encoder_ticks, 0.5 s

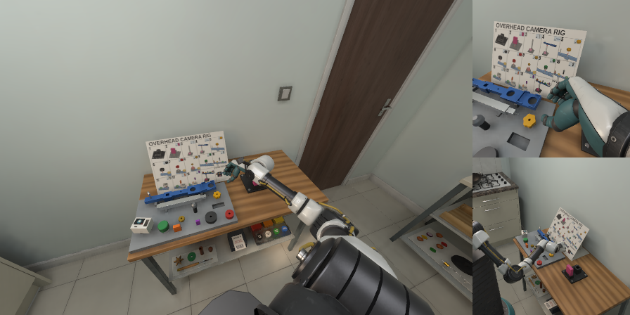R joints 5 49 99 56 -45 36, 526 -415 145, 29 49 -82, 92 -37 10, 36, tips 16 21 124, 21 72 126, 4 72 126, -13 73 122, -28 75 110. Torso joints 356. Base. Head -41 36. Camera 72 -64 710, 59 -53 -61, -66 -75 2
2100,2605,3170,2685,1533,2461,36,16,21,124,21,72,126,4,72,126,-13,73,122,-28,75,110,356,0,0,2048,1581,2458

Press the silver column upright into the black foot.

2193,2318,3193,2399,1427,2449,36,16,21,124,21,72,126,4,72,126,-13,73,122,-28,75,110,356,0,0,2048,1582,2458
